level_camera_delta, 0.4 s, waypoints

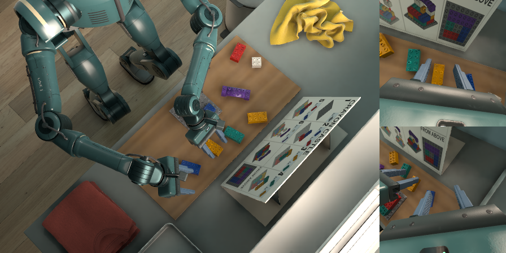R -27 1579 348, 61 79 4, 7 0 -100, 54. L 60 1637 472, 45 81 -37, -63 -1 -78, 54. Base. Camera 1711, -2 95 31, 100 2 0

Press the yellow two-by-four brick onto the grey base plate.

R499500500500500500500 L500505502500499500500
